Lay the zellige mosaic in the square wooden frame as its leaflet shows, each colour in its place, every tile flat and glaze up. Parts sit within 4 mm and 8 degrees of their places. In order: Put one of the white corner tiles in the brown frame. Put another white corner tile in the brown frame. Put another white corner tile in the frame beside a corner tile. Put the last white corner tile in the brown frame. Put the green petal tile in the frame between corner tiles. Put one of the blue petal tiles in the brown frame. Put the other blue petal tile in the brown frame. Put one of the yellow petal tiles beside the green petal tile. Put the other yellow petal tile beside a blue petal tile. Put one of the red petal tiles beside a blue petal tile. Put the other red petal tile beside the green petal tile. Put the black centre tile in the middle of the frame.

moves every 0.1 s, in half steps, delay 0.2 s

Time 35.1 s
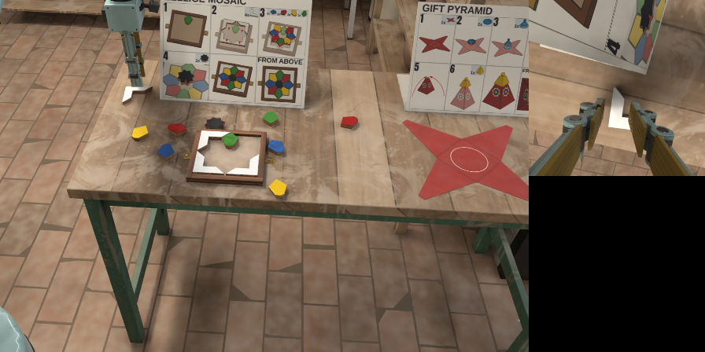C545 R414712565500600499505499400040e401555472

hold
hold
hold
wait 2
R502520499
R502538499
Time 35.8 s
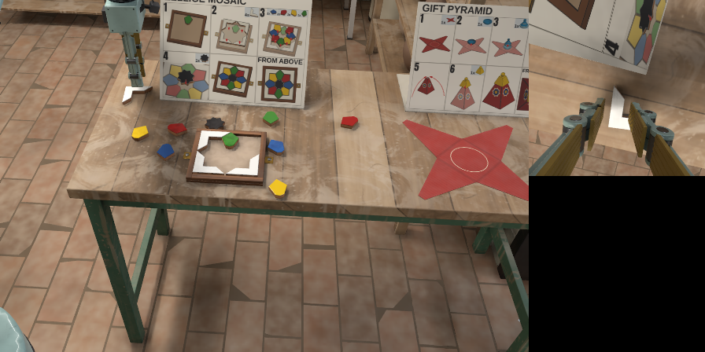C545 R414712564500600500505500400040e402554472

R500540500
R500522500
R499510498
hold
hold
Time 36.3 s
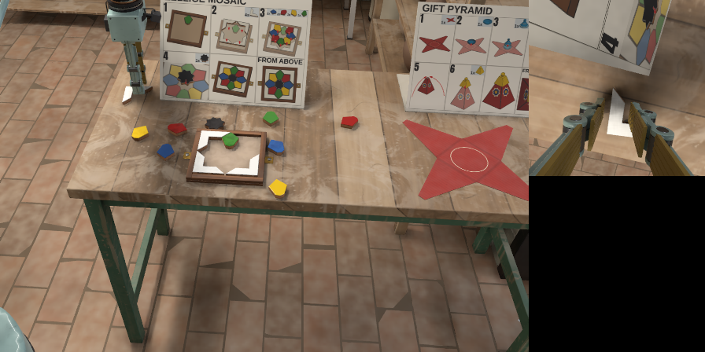C545 R414718564500600500505500400040e402558474

R501498502500500500460
hold
R500500500
hold
hold
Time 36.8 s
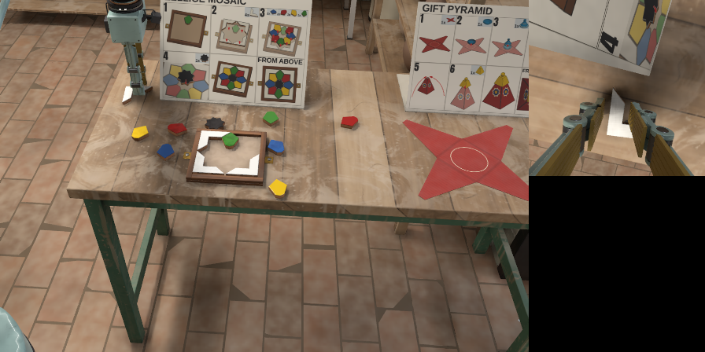C545 R414719564500600500505500400040e402558474

hold
R500496500
R500478500500502500500
R503458495500508500500
R515448474500522500500
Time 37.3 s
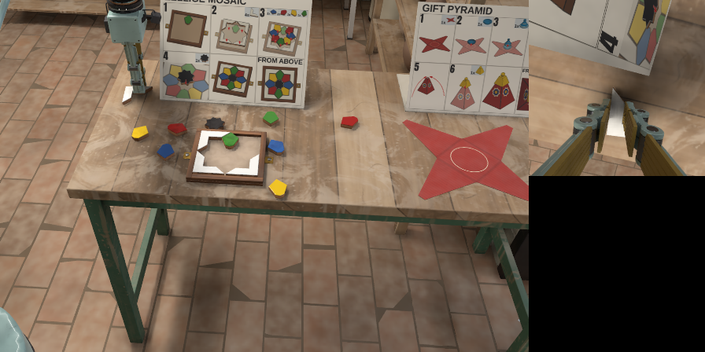C545 R414719564500600500505500400021e402558474

R530452452498534501500
R542470431498538501500
R546488425497538500500
R552502425496538501500
R557502428496538501500
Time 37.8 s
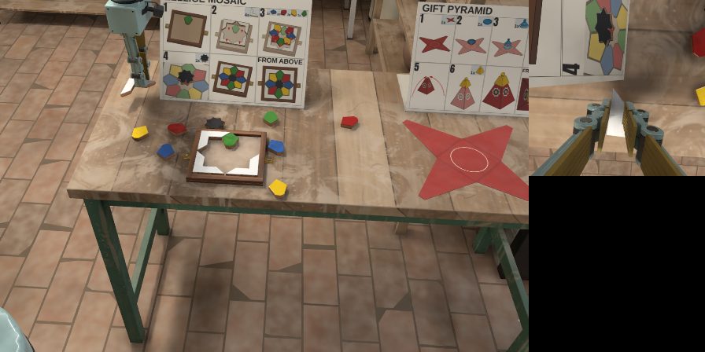C545 R420708555500600502483502402021e405546466

R565502435496538501500
R569502439497538500500
R577502446497538500500
R578500450496538498500
R579500454497538500500
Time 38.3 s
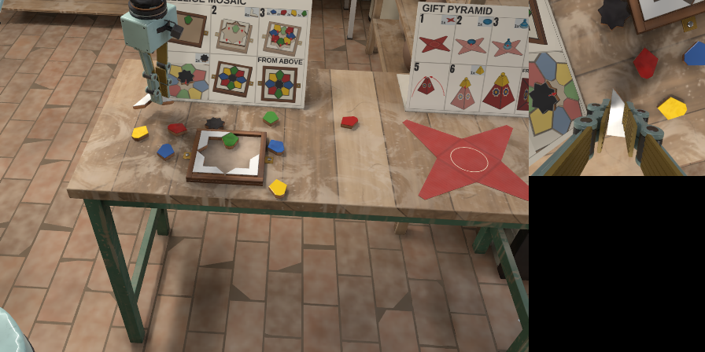C545 R436708537499600501449501414021e416538457

R581500456499538498500
R582500455499540498500
R581500456497540497500
R581500456497538497500
R581498456499538498500
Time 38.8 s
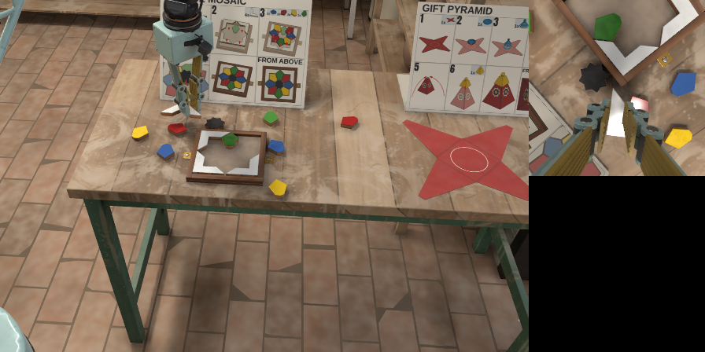C545 R458708524499600501421500439021e430535451

R582500455499538498500
R582500455499538498500
R581500456499538498500
R579500457499538498500
R574506461499534498500
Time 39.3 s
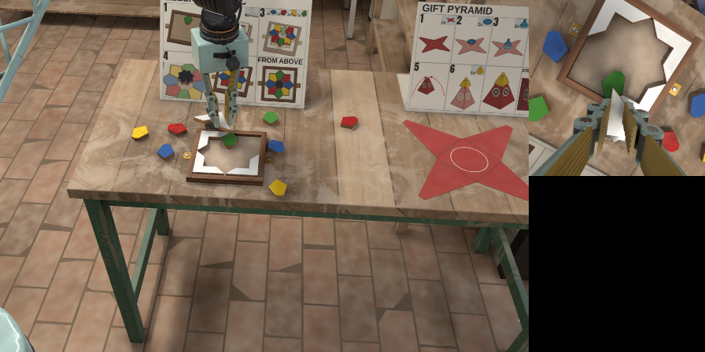C545 R480709512499600501404499471021e444535444

R565510466497530497500
R546516474497524497500
R528518484500518497500
R515512493500510497500
hold
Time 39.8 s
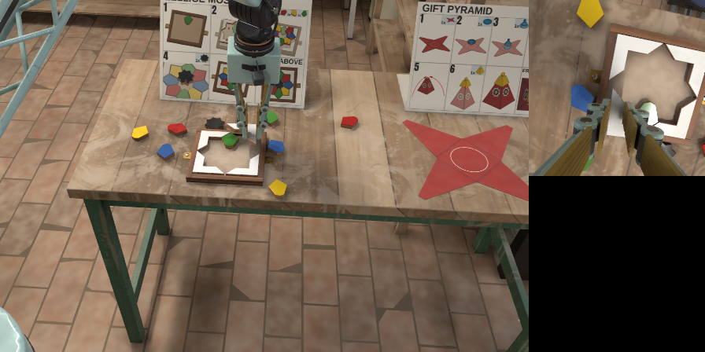C545 R499710503499600500400499501021e455537439

R500498500
hold
hold
hold
R500502500
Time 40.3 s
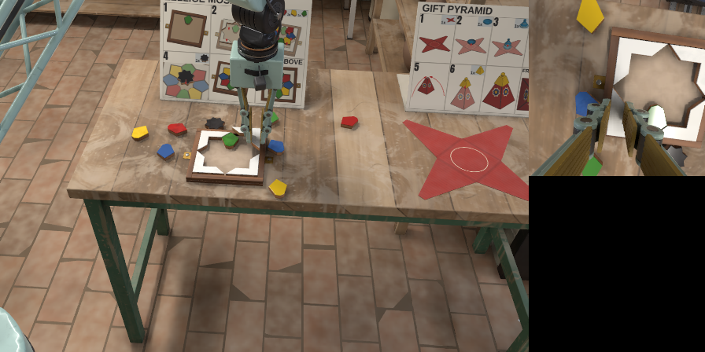C545 R500712502500600500400500505021e456538439

R501506502
R501514502
R500522500
R500520500
R500514500
hold
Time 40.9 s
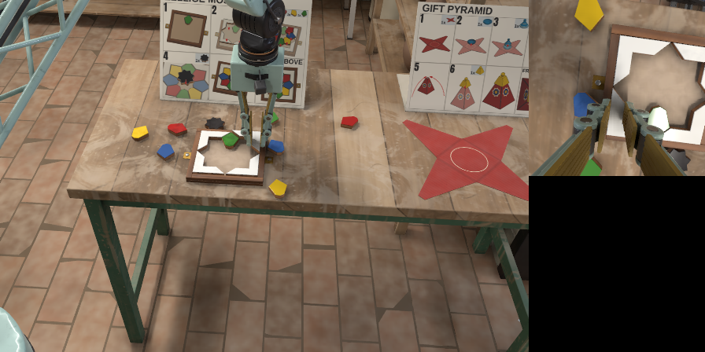C545 R501716502500600500400500505021e457540440

hold
R499500498
hold
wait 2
R500502500500500500510
R500500500500500500508
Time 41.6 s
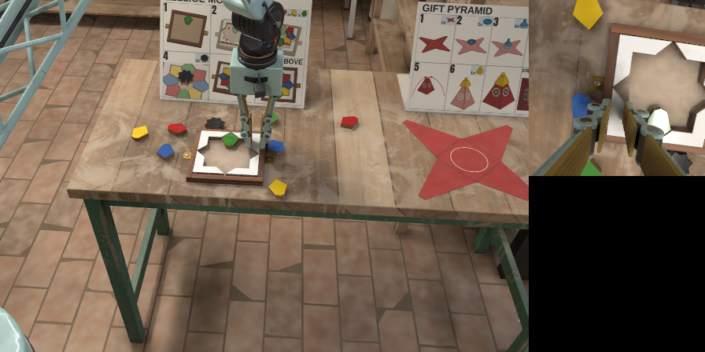C545 R500717502500600500400500505021e458541441

hold
hold
hold
hold
R501488502
R501468504
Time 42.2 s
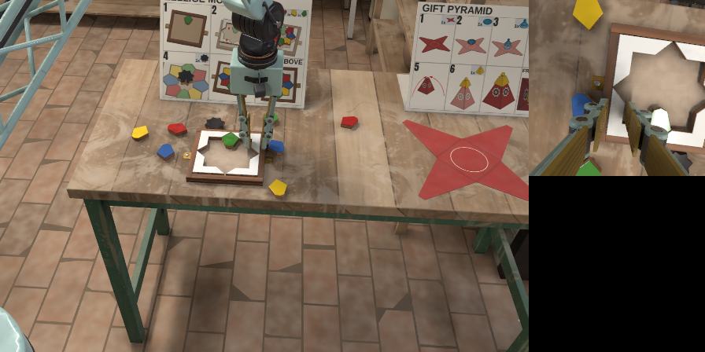C545 R500717502500600500400500505029e458541441

R508456525500498500531
R519458560
R528474589
R531492602500498500500
R531506602
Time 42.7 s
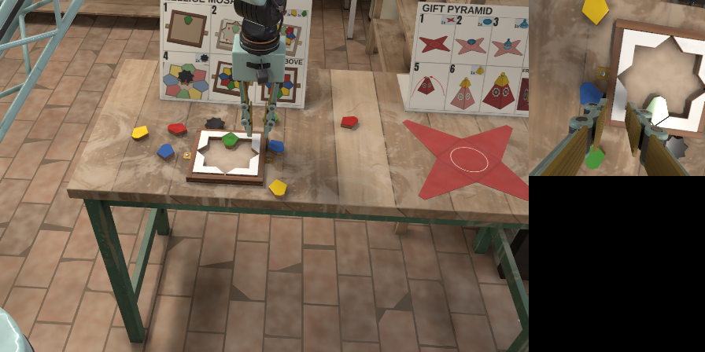C545 R502709508500600501400500505029e456539440

R527512592502498499500
R523516574
R517520554
R509518532
R503510513
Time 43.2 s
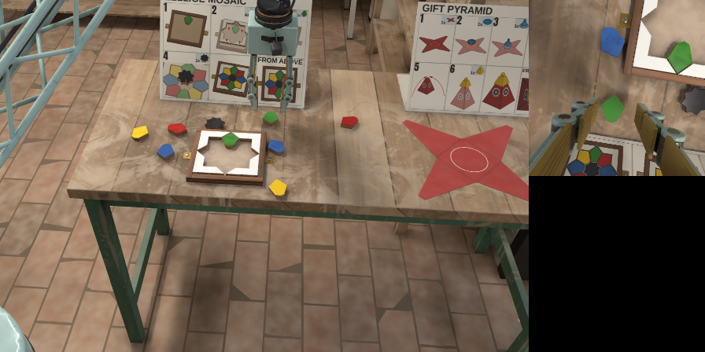C545 R510709532499600498400499503060e458556452

hold
hold
hold
hold
R498524501500498500500
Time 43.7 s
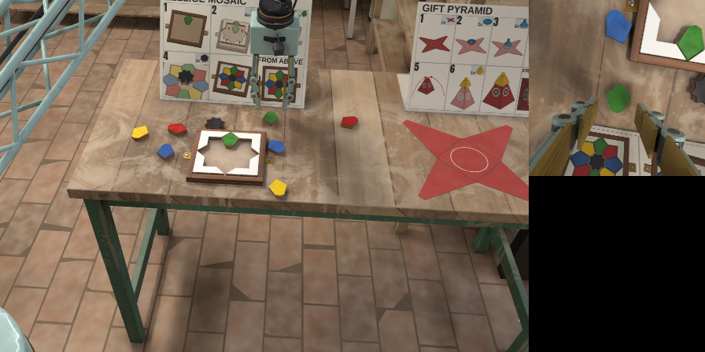C545 R511711536500600500400500503060e459560454

R500544503
R500546503500498500500
R500526500
hold
hold
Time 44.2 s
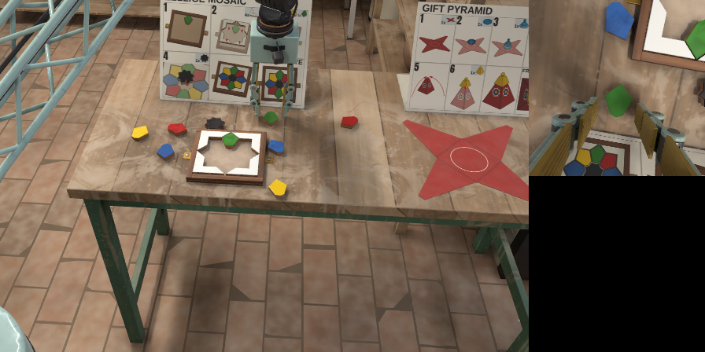C545 R511718537500600499400500502060e460564456

hold
R500500500500500500460
R500502500500500500460
R500500500500500500460
R500500500500500500460
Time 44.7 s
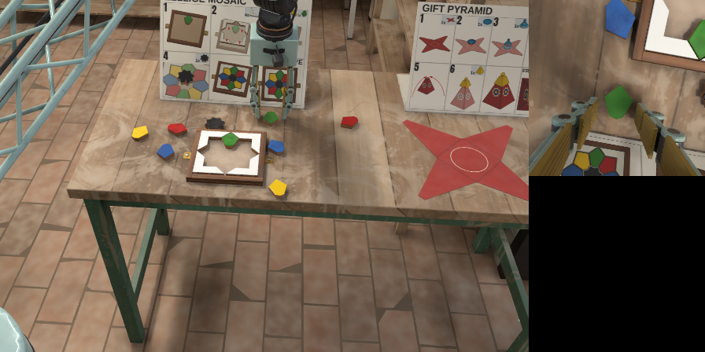C545 R511719537500600500400500502060e460564456

R500500500500500500490
R500500500500500500490
R500496500500500500490
R500476500
R498454494
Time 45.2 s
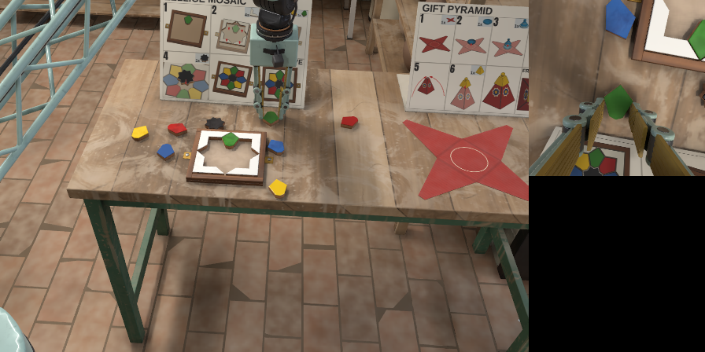C545 R511720536500600500400500502041e460564456

R480442467500502500500
R463450434
R451466413
R447486406497502503500
R446502402
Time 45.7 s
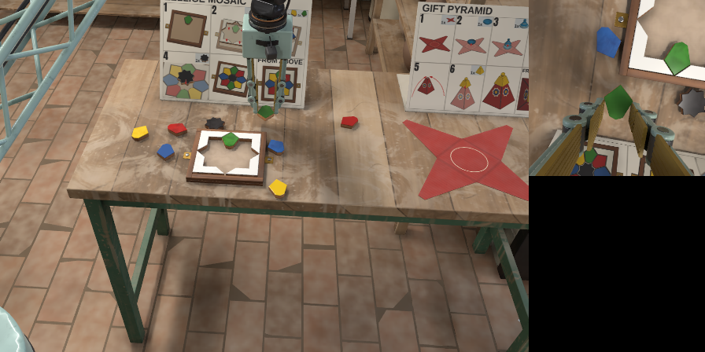C545 R505708527501600502400501503041e456551450

R446502402
R445502400
R446504402494502502500
R451510410
R456514422495502504500
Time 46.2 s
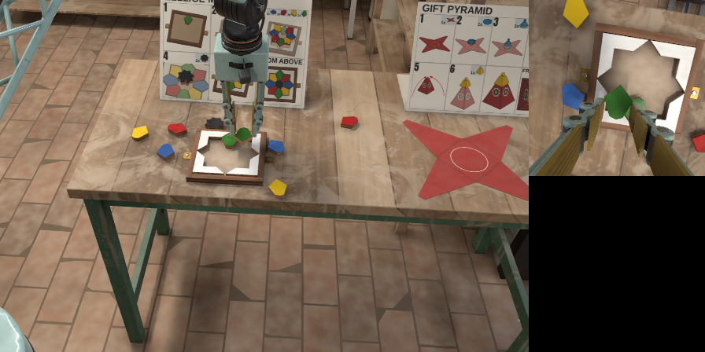C545 R491708501501600502400501504041e450533438

R468522443
R482524466
R493518485
hold
hold
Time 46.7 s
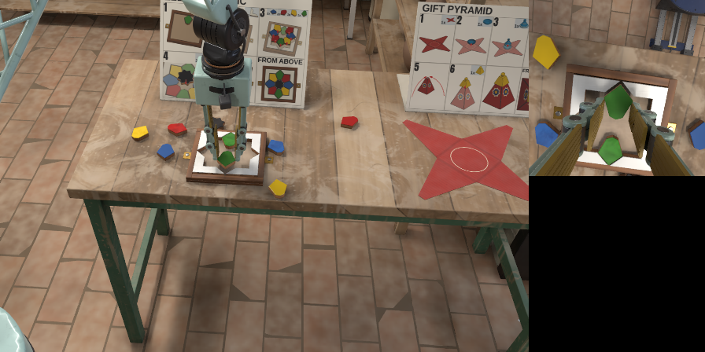C545 R482713485500600501400500505041e448527433

R500500500
hold
hold
R500502500
R502506499
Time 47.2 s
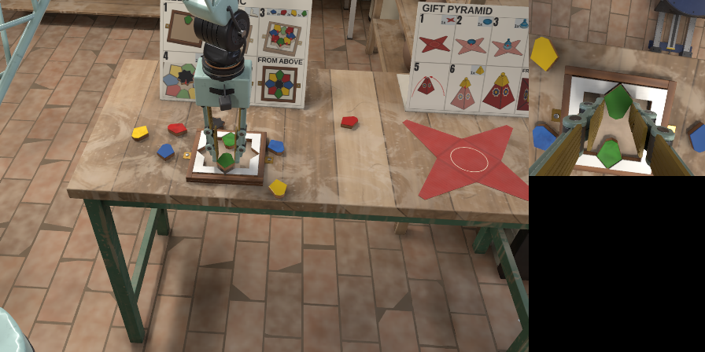C545 R482713485500600500400500505041e449527433

R502514499
R500522500
R500522500
R500514500
R499504498
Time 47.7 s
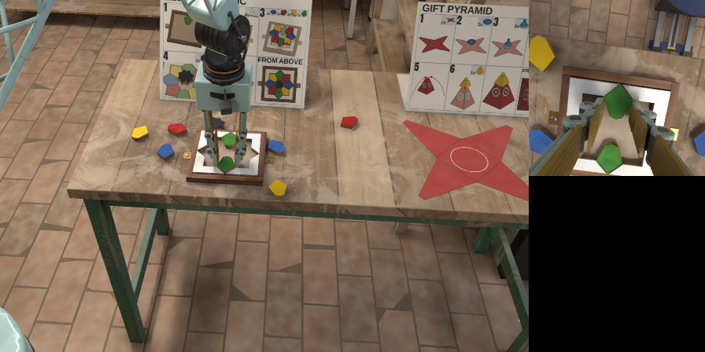C545 R482716484500600500400500505041e450529435

hold
R500500500
hold
hold
hold
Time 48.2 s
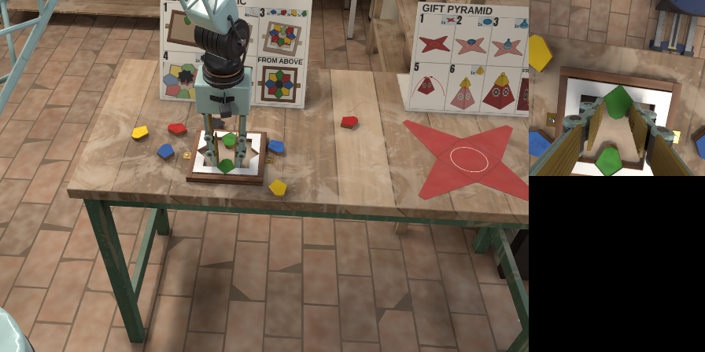C545 R482718484500600500400500505041e450530436

R500500500500500500510
R500500500500500500508
hold
hold
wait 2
R500490500
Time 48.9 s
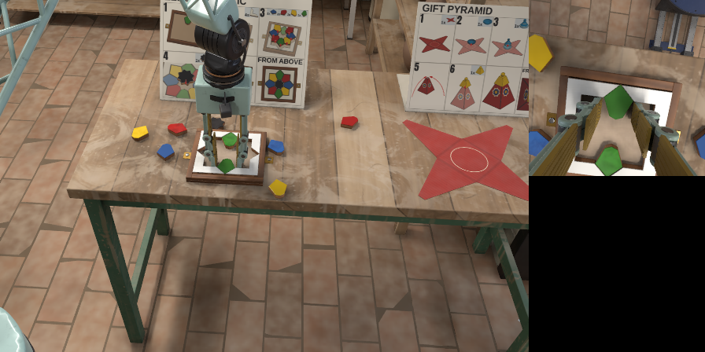C545 R482718484500600500400500505049e450530436

R498470501
R481454508500498500506
R450454518
R424468530499496498500
R412486535499494498500
R407498536498494501500
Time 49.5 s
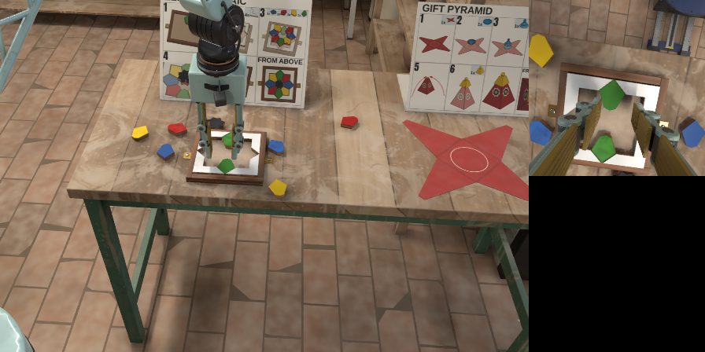C545 R478710486500600501400500504054e445525433

R407502536500494503500
R410504536500494503500
R419510534501496502500
R437514527503496503500
R454516517
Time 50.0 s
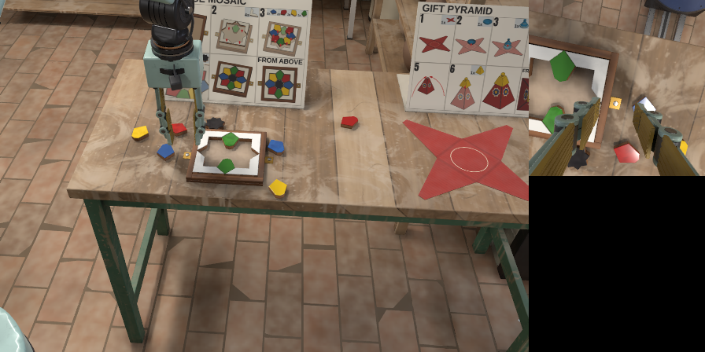C545 R453708495501600499400501499055e428523439

R474514509
R490508503500500503500
hold
hold
hold
